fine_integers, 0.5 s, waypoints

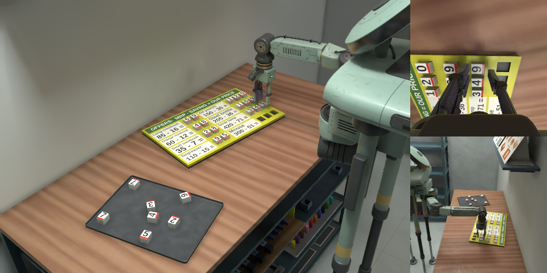R 718 -323 62, 0 0 -100, -99 16 0, 40. Base. Camera -209 1060 1025, 55 -61 -57, -75 -65 -4
71846,-32300,6223,-20403,23861,23,3964,0,0,0

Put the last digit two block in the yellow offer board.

69365,-21677,9853,-23712,20559,-55,3965,-24,-8,0
